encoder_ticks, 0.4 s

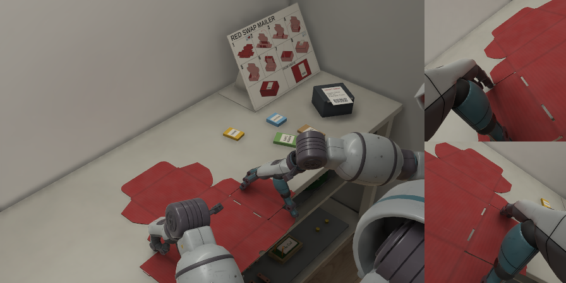R joints 49 40 -40 119 24 -82 50, 635 -152 16, -8 5 -100, 100 0 -8, 119, tips 22 -31 145, 34 159 137, 9 169 141. L joints 40 21 -14 113 14 -89 21, 684 208 23, -8 0 -100, -100 -1 8, 81, tips 21 14 152, 22 -120 155, 8 -54 93. Torso joints 444. Base. Camera -90 835 1154, 56 -57 -60, -71 -70 0
2611,2502,1589,3399,2318,1111,2614,119,22,-31,145,34,159,137,9,169,141,2508,2284,1889,3331,2212,1036,2283,81,21,14,152,22,-120,155,8,-54,93,444,0,0,2048

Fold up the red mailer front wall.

2615,2500,1589,3393,2328,1109,2609,119,22,-32,145,34,159,137,-1,164,147,2512,2284,1888,3324,2216,1028,2282,78,21,13,152,23,-116,156,8,-54,93,443,0,0,2048
